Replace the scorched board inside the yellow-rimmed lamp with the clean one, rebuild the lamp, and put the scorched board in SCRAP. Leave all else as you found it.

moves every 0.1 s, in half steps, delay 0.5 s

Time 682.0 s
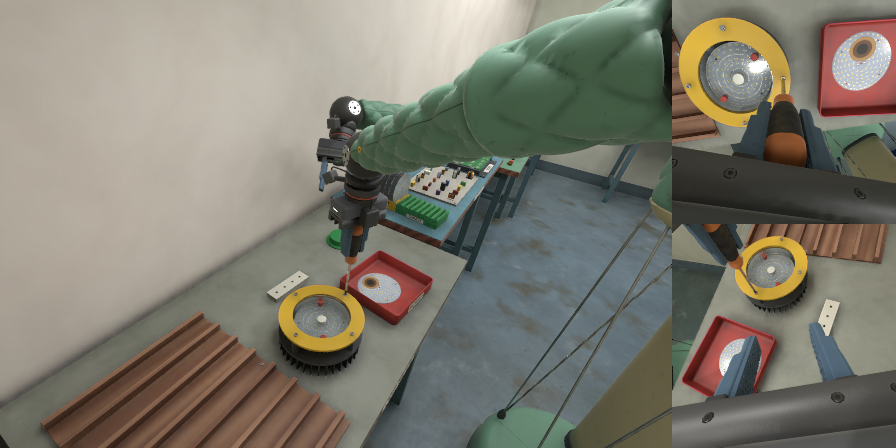C532 R506601451491570430401500514050e628574541 L518612405500600500593500537027e560496301

L503498495500608500500
L502498496500608500500e496526511
L502498496500606500500
L502498496499604498500e498522510
L502498496500606500500
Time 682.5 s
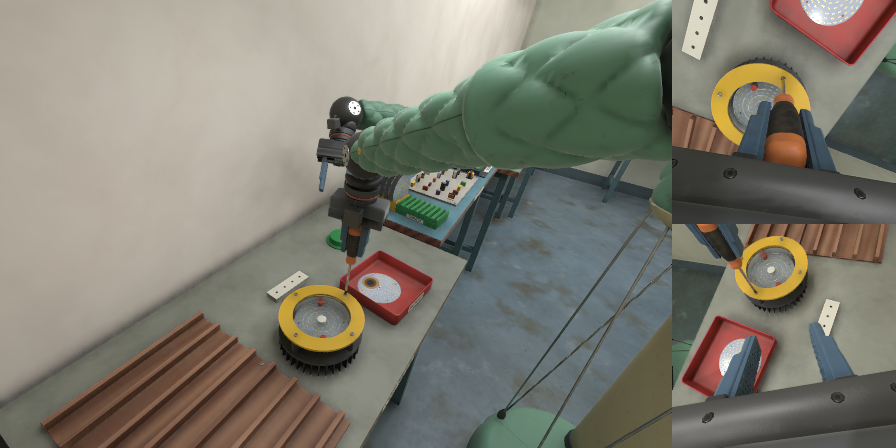C532 R506601451491570430401500513050e628574541 L518612405500600500589500454027e560498300

L502498496500606500500e498520510
L502498496500604500500
L502498496500606500500e498520510
L500498497500600500500
L502490499500562500500
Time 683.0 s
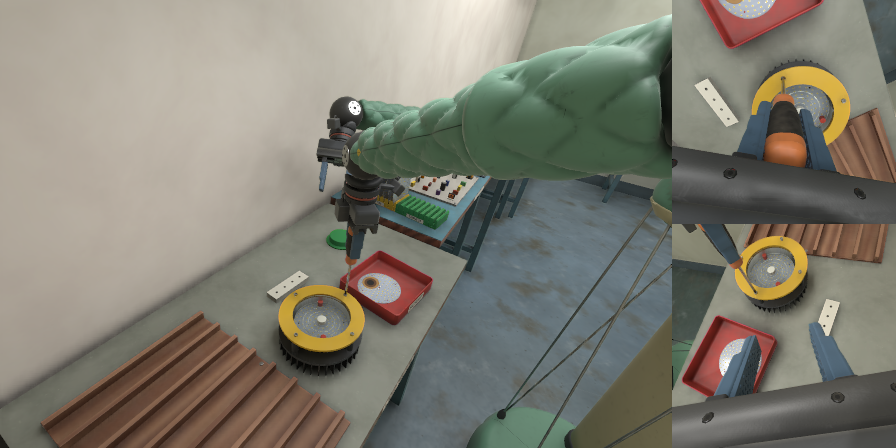C532 R506601451491570430401500514050e628574541 L518612405500600500502500400027e560501298

L503482497500510500500e497504513
L503480497500454500500e497498515
L504488499500414500500e497498518
L504496499500396500500e497504518
L502494499500392500500
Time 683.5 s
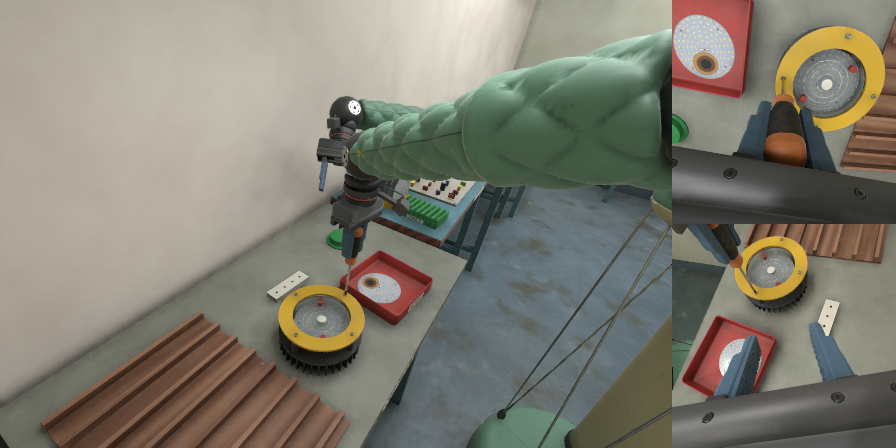C532 R506601451491570430401500514050e628574541 L518612405500600500428500431027e561503297

L503498497500392500500e495512519
L503496497500390500500
L503496497500390500500e495504522
L503498497500392500500
L501494502498390501500e496502521
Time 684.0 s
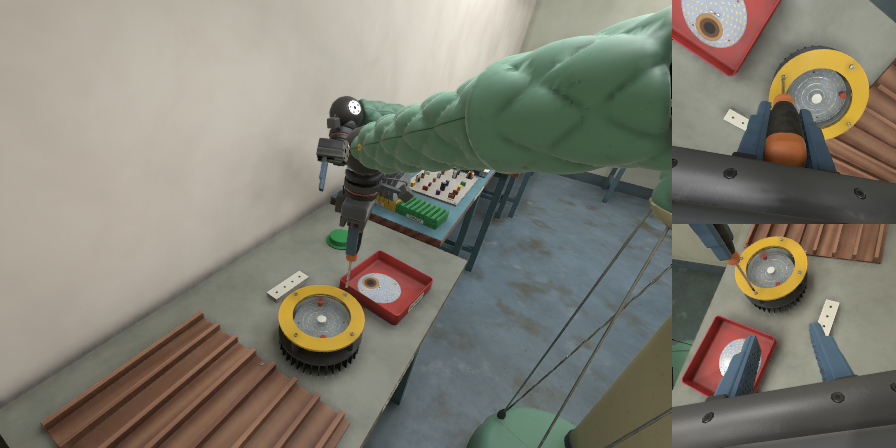C532 R506601451491570430401500513050e627575541 L518610405500600500490500401027e561500298

L503498500500390500500
L501496502500394500500e497506518
L502498499500390500500e496500521
L502496499500390500500
L502496499500390500500e497504518
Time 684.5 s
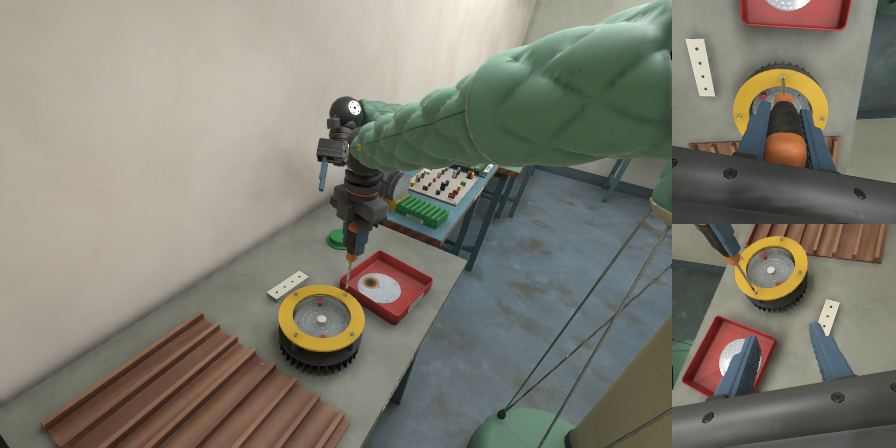C532 R506601451491570430401500514050e628574541 L518610405500600500578500438027e560497299

L500496497500392500500
L500494497500390500500e496500521
L502496496500390500500
L502496499500392500500e496500524
L502498499500390500500
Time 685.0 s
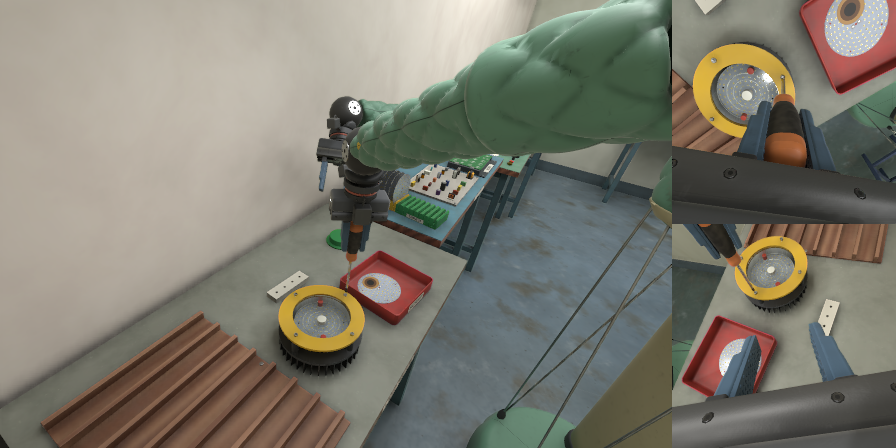C532 R506601451491570430401500514050e628574541 L518611405501600500596499530027e560495301

L500496497498392501500e498496523
L502496496500390500500
L502494499500394500500e498496523
L502496496500392500500
L502494496498398501500e497496525
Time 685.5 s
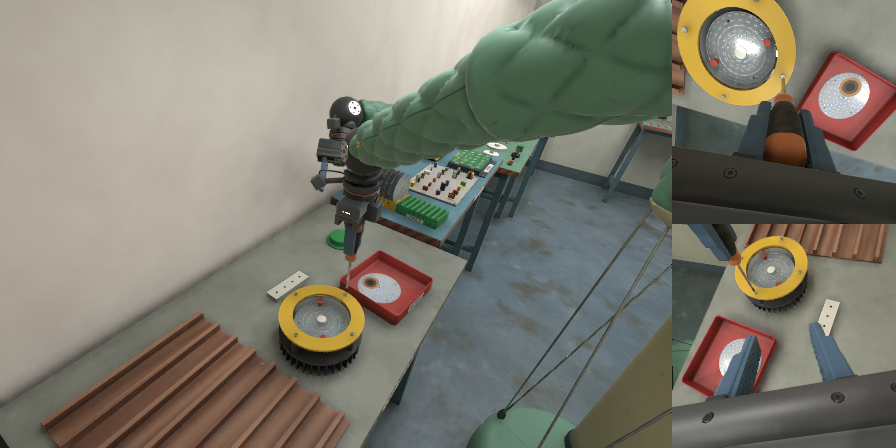C532 R506601451491570430401500514050e628574541 L517610405501600500537500593027e560492303

L502498496500436500500
L502496499501476502500
hold
L503496497
L503498497
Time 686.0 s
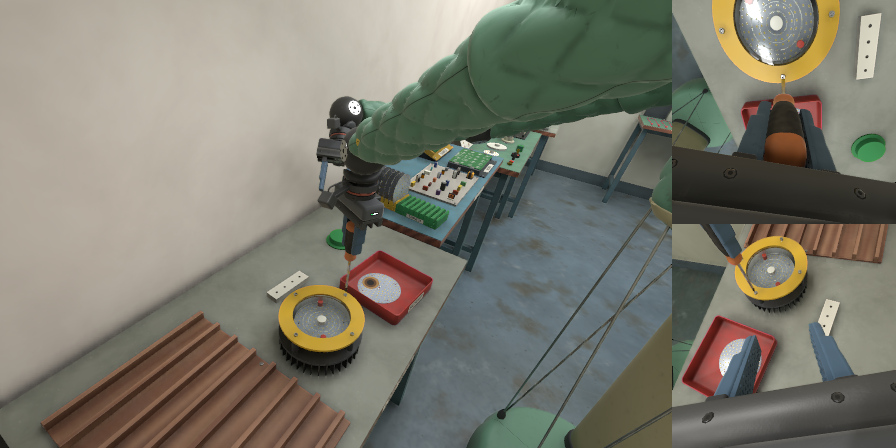C532 R506601451491570430401500514050e628574541 L517610405500600500435500576027e561486307

L503506497500504500500
L503514497500510500500
L503512497500522500500
L502504499500536500500e495528509
L503500497500564500500
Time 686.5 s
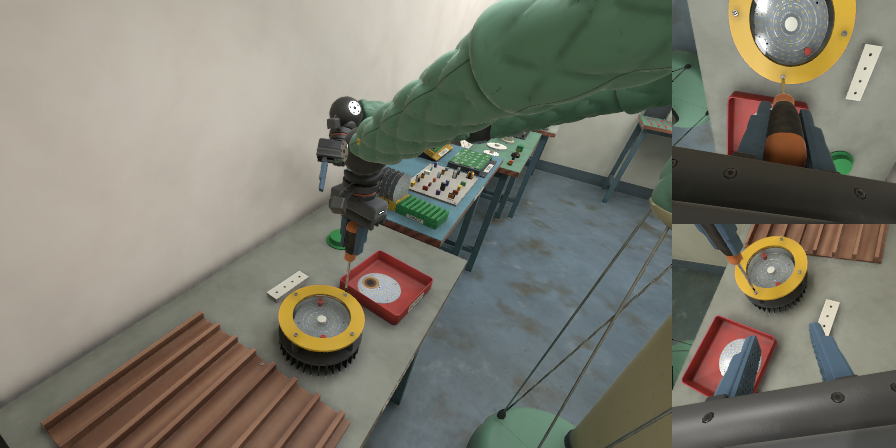C532 R506601451491570430401500514050e627574541 L517610405500600500428500569027e561485307

L504500499500590500500e495534504
L504500499500602500500
L504500499500604500500e496538501
L503500497502608499500e496536501
L503500497502610499500
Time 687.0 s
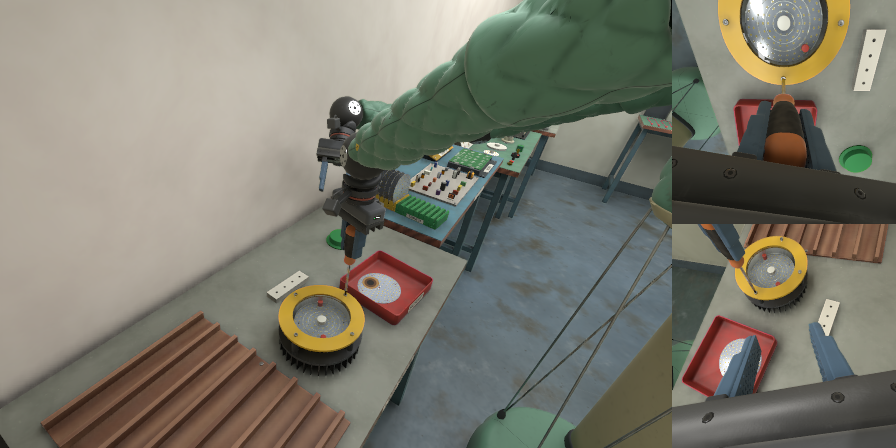C532 R506601451491570430401500514050e628574541 L517613405500600500444500583027e560488307

L503500497502606499500e497534500
L504500499500608500500
L504500499500604500500e496530508
L506500498500608500500
L505500496502608499500e497530505
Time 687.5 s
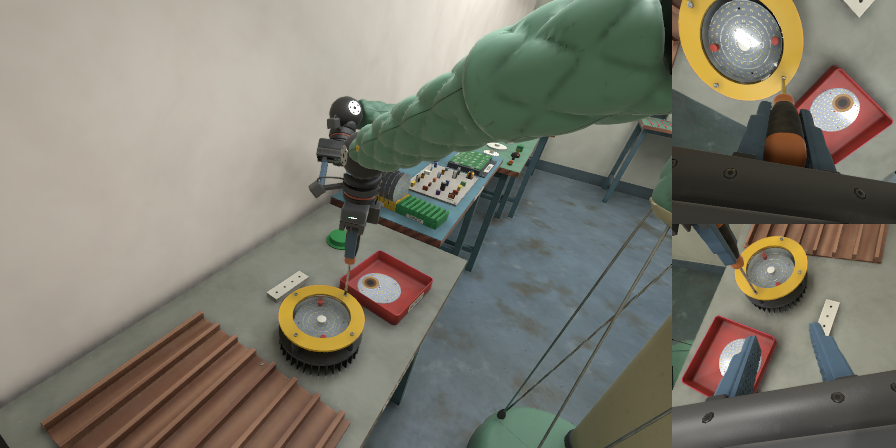C532 R506601451491570430401500514050e628574541 L517613405500600500541500591027e560493304

L505500496502606499500
L505500496502604499500e498528501
L505500496500604500500
L503500497500606500500e498526504
L502500496500606500500e498522507
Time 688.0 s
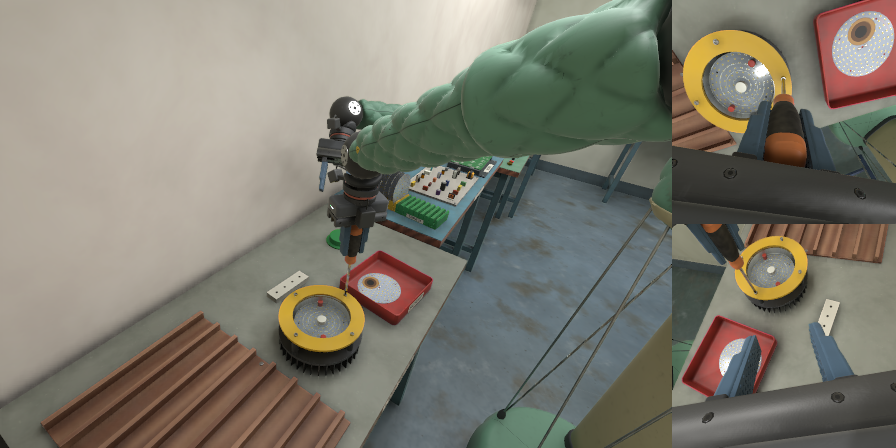C532 R506601451491570430401500514050e627574541 L518613406500600499598500518027e560496302

L502500496502608499500
L502500496500606500500e498524507
L502500496500606500500
L502500496500606500500e498520510
L502500496501604502500
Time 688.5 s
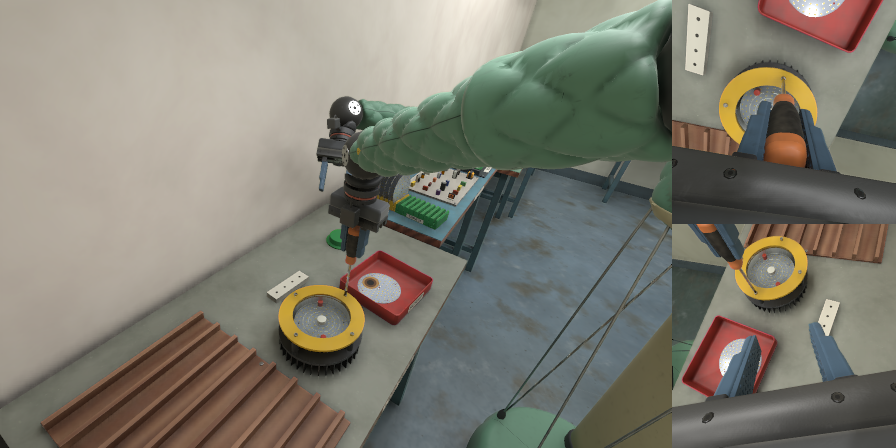C532 R506601451491570430401500514050e627574541 L518613405500600500572499430027e560499300

L503500497501606502500e498522507
L502500496500606500500
L500498497500598500500e498520510
L502490496500558500500
L503482497500510500500
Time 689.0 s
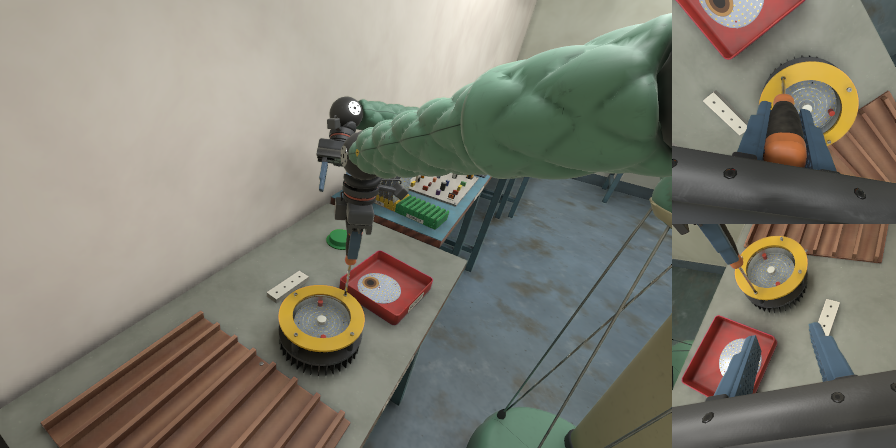C532 R506601451491570430401500513050e628574541 L518613405501600500493500400027e560501299

L503482497501456502500e497502513
L503488497501414502500e497500515
L503494497500394500500e497502518
L503494497500392500500
L503496500500392500500e497508515
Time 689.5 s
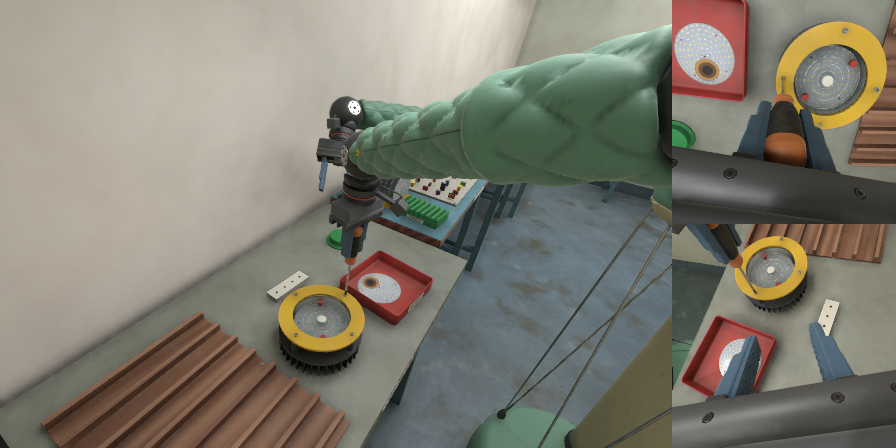C532 R506601451491570430401500514050e628574541 L517612405500600499429500429027e561502298

L503496500500390500500
L502496499500390500500e497504518
L503498497500390500500
L503496500500392500500e496500521
L503496500500390500500
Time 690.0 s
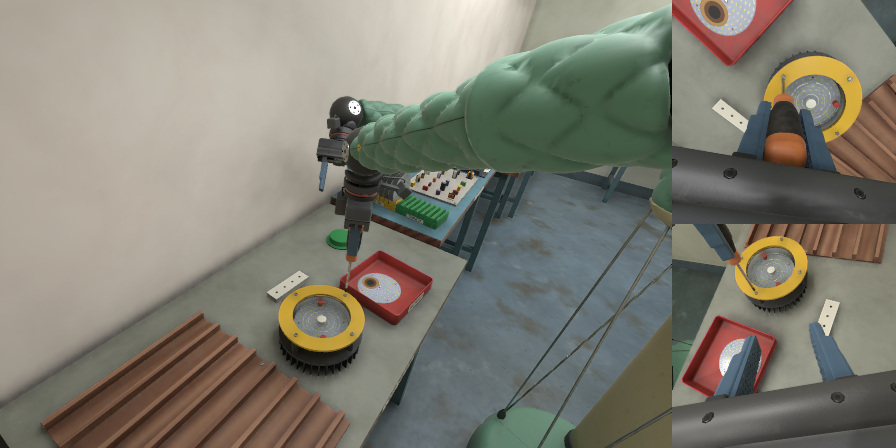C532 R506601451491570430401500514050e628574541 L518610405500600500509500400027e561499298

L502496499500390500500e497502518
L503498497500388500500
L502496499500392500500e496502521
L502496499500392500500
L499494498500390500500e496502521
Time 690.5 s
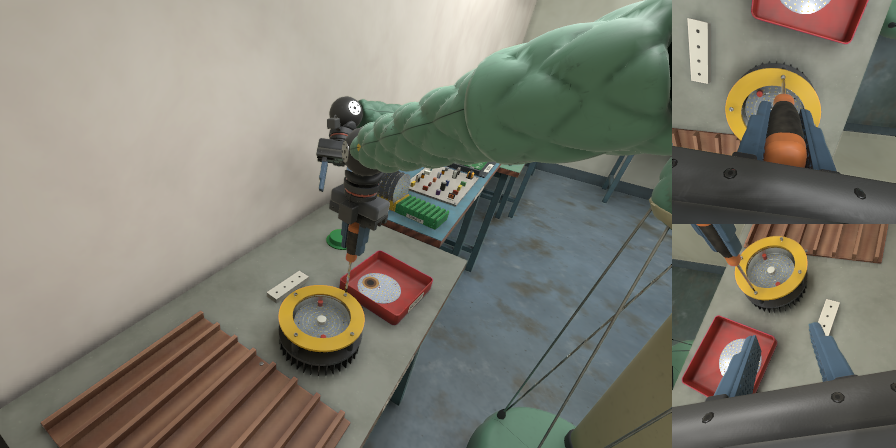C532 R506601451491570430401500514050e628574541 L518610405500600500588500452027e560496300

L500496497500392500500
L502496499500390500500e496500524
L503498497500390500500
L500496497500390500500e496500524
L502496496500392500500
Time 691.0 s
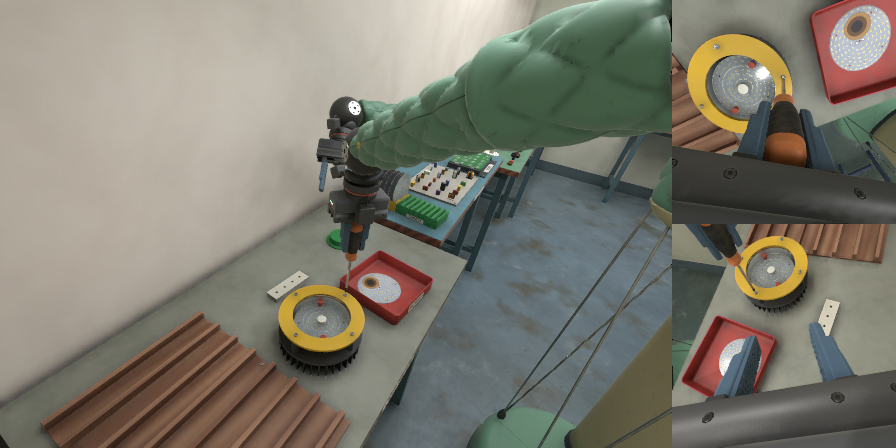C532 R506601451491570430401500513050e628574541 L517610405500600500592500539027e560494302

L503494497500390500500e496498527
L502498496500390500500
L500496497500390500500e497494528
L502496496500400500500
L503496497500434503500
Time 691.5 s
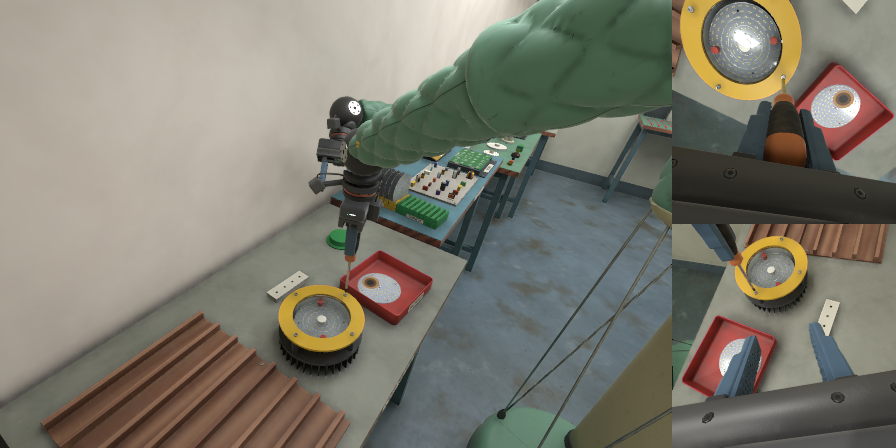C532 R506601451491570430401500514050e628574541 L517610405500600500508500600027e560489304

hold
L503496497500496500500
hold
hold
L503506497500504500500
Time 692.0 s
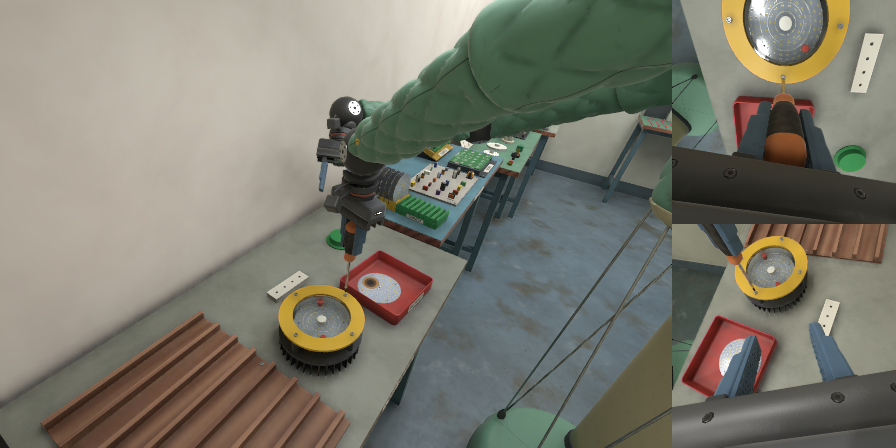C532 R506601451491570430401500514050e628574541 L517611405500600500429500570027e561484308

L503514497500510500500e493550501
L503512497500520500500e492562493
L502502496500536500500e495550491
L503500497501564502500
L503500497500590500500e497534500
